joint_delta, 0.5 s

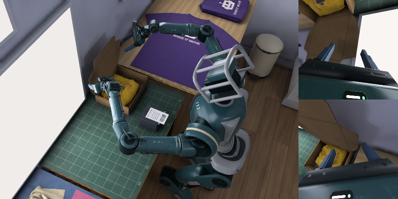R joints 103 48 -103 72 -67 40 -18, 686 -254 238, 64 44 -62, 57 -82 1, 82. L joints 93 33 -86 82 70 -48 -153, 672 84 241, 69 -39 -61, 50 86 1, 82. Torso joints 267. Base. Camera -8 1007 1579, 23 -57 -79, -89 -44 6

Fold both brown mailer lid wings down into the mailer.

R466454509444509485479500 L479455496432498525476500 B500500500
